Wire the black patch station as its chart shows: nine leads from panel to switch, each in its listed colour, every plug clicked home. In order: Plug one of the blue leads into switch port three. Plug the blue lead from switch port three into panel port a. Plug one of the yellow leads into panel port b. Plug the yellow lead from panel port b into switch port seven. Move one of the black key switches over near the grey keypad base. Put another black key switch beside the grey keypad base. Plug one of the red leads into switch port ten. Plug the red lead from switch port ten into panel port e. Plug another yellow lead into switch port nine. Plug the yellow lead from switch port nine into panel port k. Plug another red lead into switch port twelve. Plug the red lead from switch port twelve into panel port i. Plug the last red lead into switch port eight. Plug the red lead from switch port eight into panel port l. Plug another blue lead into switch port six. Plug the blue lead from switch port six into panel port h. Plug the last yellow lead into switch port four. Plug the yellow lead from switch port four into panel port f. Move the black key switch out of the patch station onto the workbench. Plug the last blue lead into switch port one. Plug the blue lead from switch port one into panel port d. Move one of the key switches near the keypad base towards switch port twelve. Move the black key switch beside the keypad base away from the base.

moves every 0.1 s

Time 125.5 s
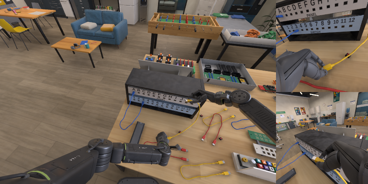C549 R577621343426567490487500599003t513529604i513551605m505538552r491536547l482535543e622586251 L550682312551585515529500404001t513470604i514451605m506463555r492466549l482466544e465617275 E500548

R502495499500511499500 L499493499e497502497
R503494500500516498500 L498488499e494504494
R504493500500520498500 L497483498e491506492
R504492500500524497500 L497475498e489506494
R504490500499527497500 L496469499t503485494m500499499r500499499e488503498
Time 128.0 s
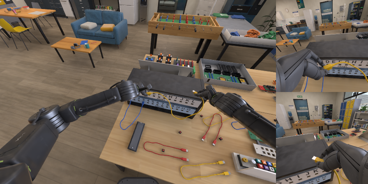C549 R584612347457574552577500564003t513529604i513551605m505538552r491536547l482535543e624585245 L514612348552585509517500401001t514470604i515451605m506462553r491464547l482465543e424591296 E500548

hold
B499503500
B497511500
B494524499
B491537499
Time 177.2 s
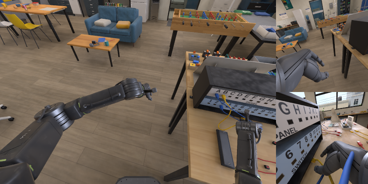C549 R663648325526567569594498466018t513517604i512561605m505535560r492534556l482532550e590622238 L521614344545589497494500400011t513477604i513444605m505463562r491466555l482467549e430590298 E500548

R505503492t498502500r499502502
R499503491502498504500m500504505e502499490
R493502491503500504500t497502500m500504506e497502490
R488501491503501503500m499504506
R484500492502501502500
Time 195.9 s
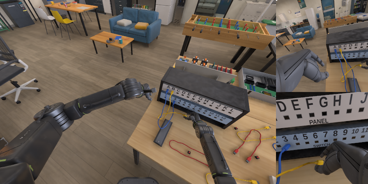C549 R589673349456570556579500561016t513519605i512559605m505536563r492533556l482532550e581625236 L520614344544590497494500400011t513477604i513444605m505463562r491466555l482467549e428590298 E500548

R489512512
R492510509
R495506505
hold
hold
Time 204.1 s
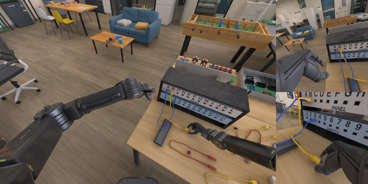C549 R590682326448585510519500598017t513519604i513560605m506536562r492533556l482533550e621588253 L519614344544590497494500400011t513477604i513444605m505463562r491466555l482467549e427590298 E500548

hold
hold
hold
R498500499500502500500
R498500498500505500500t500503500i500497500
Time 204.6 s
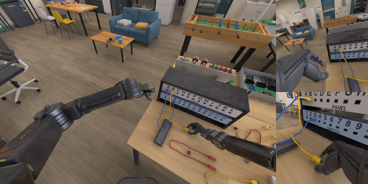C549 R590682326448585511520500598017t513519604i513560605m506536562r492533556l482533550e621588253 L519614344544590497494500400011t513477604i513444605m505463562r491466555l482467549e427590298 E500548

Rt500505500i500495500
Ri500495500
Rt500504500i500494500
R499499499t500504500i500494500
Rt500504500i501494500
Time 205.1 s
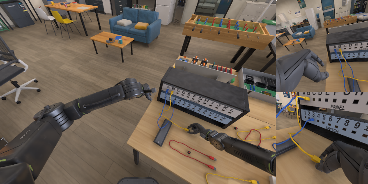C549 R590682326448585512523500597006t513525604i513552606m506536562r492533556l482533550e620591250 L519614344544590497494500400011t513477604i513444605m505463562r491466555l482467549e427590298 E500548

Rt500504500i501494500
Rt500501500
Rt500506498i501493497r500500499
Rt501513496i502488495m500500498r500500498l500500498
Rt502517494i503485493m500500497r500500497
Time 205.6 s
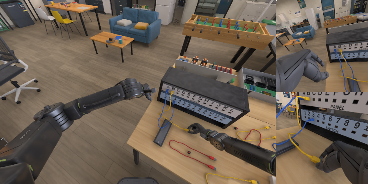C549 R590682326448585512523500597003t513527604i514548605m506536561r492533554l482533549e620591250 L519614344544590497494500400011t513477604i513444605m505463562r491466555l482467549e427590298 E500548

hold
Rt502517494i502485494m500500497r500500498l501500498
Rm500500497r500500498
Ri500484494r500500498l500500498
Rm500500497r500500498l500500498
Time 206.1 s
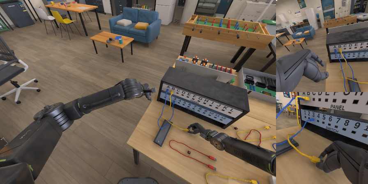C549 R590682326448585512523500597002t513528604i514549606m506536556r492533551l482533546e620591250 L519614344544590497494500400011t513477604i513444605m505463562r491466555l482467549e427590298 E500548

hold
Rm500500498r500500498l500500498
Rt502512496i502488495
Rt501504499i501496499m500500501r500501500l501500500
Rt500499500i500501500r500500501l500500501
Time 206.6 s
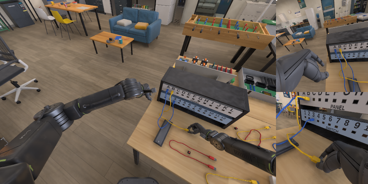C549 R590682326448585512523500597004t513527604i513550606m506536555r492533549l483533544e620591250 L519614344544590497494500400011t513477604i513444605m505463562r491466555l482467549e427590298 E500548

Rt500499500i500501500
Rt500498500i500502500
Rt500498500i500502500
Rt500494500i499507500m500500501r500500501l500500501
Rt500495500m500500504r500500502
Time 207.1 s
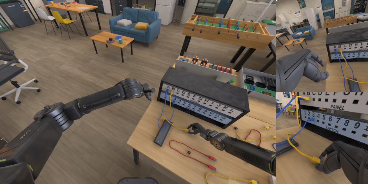C549 R590682326448585512523500597011t512522604i513555606m506536556r492533551l482533546e620591250 L519614344544590497494500400011t513477604i513444605m505463562r491466555l482467549e427590298 E500548

Rt500498500l500500501
Rm500500504r500500502l500500501
Rl500500501
Rr500500502l500500501
Rm499500502r499501503l500500503
R497499499
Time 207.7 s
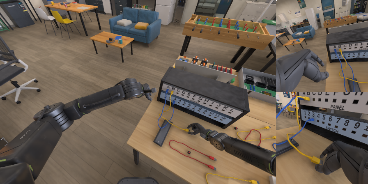C549 R590682326448585512523500597013t512521604i512558606m505536562r492533555l482533549e620591250 L519614344544590497494500400011t513477604i513444605m505463562r491466555l482467549e427590298 E500548

R496499500
R495499500
hold
R497499499
Ri500499499
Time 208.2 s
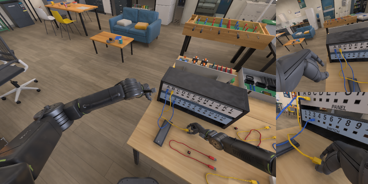C549 R589682326448585512523500597013t512521604i512558606m505536562r491534556l482533550e620591249 L519614344544590497494500400011t513477604i513444605m505463562r491466555l482467549e427590298 E500548

hold
Rt500502500i500495500
Rt500505500
Ri500495500
Rt500504500i501493500
Rt500504500i501494500
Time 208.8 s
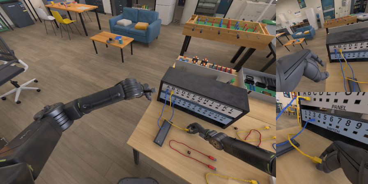C549 R589682326448585512523500597006t513526604i513552606m505536562r491534556l482533550e620591249 L519614344544590497494500400011t513477604i513444605m505463562r491466555l482467549e427590298 E500548

Rt500504500i501494500
Rt501504499i501495498
Rt501510497i501489496m500500498r500500498l501500499
Rt502516494i503484493m501500497l501500498
Rt502517494r500500497
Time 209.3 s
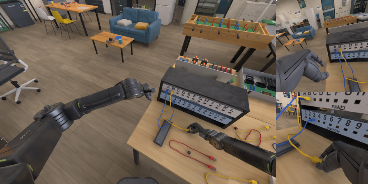C549 R589682326448585512523500597003t513527604i514549606m505536561r491534554l482533549e620591249 L519614344544590497494500400011t513477604i513444605m505463562r491466555l482467549e427590298 E500548

Rt502518494i503483493m500500497l501500498
Rt502517494m500500497r500500498l501500498
Rr500500498
Rt504516494m500500497r500500498l500500498
hold
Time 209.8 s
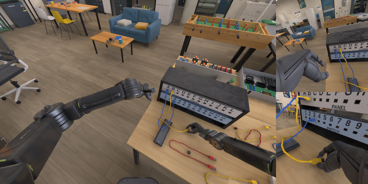C549 R589682326448585512523500597001t510529604i520548606m505536557r491534551l483533546e620591249 L519614344544590497494500400011t513477604i513444605m505463562r491466555l482467549e427590298 E500548

Rt507516494i497483492m500500497r500500498l500500498
hold
Rt508516494m500501498r500501498l500501499
Ri500483493r500501498l500501499
hold
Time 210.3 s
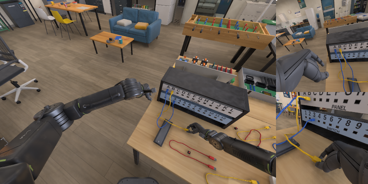C549 R589682326448585512523500597003t516527604i514548605m505537553r492534549l482534544e620591249 L519614344544590497494500400011t513477604i513444605m505463562r491466555l482467549e427590298 E500548

Rt501517494i502485494r500501499l500501499
hold
hold
hold
R499496499t498516494i503484493r500501499 L507504493500498497500t499504500i499496500
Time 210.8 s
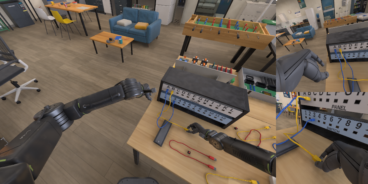C549 R589682326448585512523500597003t517528604i513549606m505537553r492535548l482535543e620591249 L519614344544590497494500400011t513477604i513444605m505463562r491466555l482467549e427590298 E500548

R499492499 L515509487500496495500
R500487498 L524514481500495493500
R500482497 L529518476500493491500t500502500i500498500
R501475498 L535522471500492489500
R500470498500499499500 L540525468501491487500
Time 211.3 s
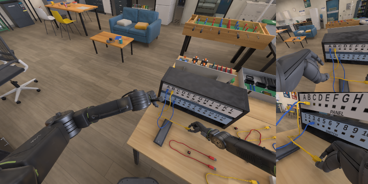C549 R589676326448585512523500597003t516528604i513549605m505537553r492536547l482535543e622589246 L530620337554584501502500400017t512481604i513440606m505463562r491466555l482467549e435599294 E500548

R494469496500494498500 L543527465502490486500e534535475
R487469494500487496500t498516494i503483493 L544528464502490486500e536533472
R482468492500481493500 L542526466502490487500e536530471
R480465490499478492500 L538524470502491488500e534526470
R478465487499477491500 L533521474502492489500e530521472
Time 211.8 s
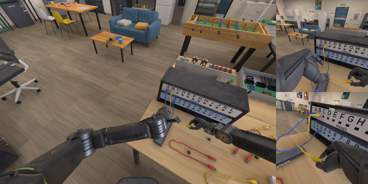C549 R585663324453588502504499600003t514528604i513549605m505537553r492536547l482535543e627576249 L549632323568572512517500401018t512481604i513440606m505463562r491466555l482467549e449613282 E500548

R478465486500477492500 L528518477502493491500e526516475
R478469487501479493500 L524514479502494492500e523511480
R480472489501481494500 L519512482502495494500e519506487
R483477492501484495500 L512507489501497496500e512502494
R487481494501487496500 Le506500499
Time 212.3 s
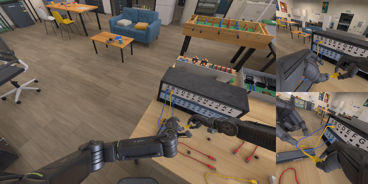C549 R578650320465593491474500597003t514528604i513549605m505537553r492536547l482535543e629566249 L560638315574564520526500403018t512481604i513440606m505463562r491466555l482467549e459618275 E500548

R491488496 L500500498500500499500
hold
hold
L499499499
hold
hold
